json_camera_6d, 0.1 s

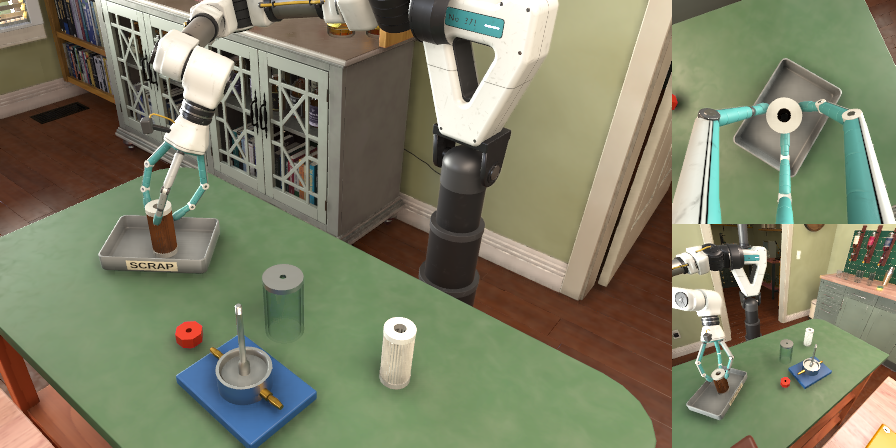R -341 -20 1169, -40 86 33, -3 -37 93, 48, tips 0 -31 199, 28 14 200, -24 16 198. Camera 744, 2 -83 -56
{"arm": {"position": [-0.341, -0.020, 1.169], "rotation": [-0.917, -0.358, -0.173, -0.030, -0.372, 0.928], "gripper": 0.048, "thumb": [0.000, -0.031, 0.199], "index": [0.028, 0.014, 0.200], "middle": [-0.024, 0.016, 0.198]}}

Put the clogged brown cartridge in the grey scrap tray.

{"arm": {"position": [-0.339, -0.023, 1.168], "rotation": [-0.918, -0.356, -0.174, -0.030, -0.374, 0.927], "gripper": 0.050, "thumb": [0.000, -0.032, 0.199], "index": [0.028, 0.015, 0.200], "middle": [-0.026, 0.016, 0.198]}}
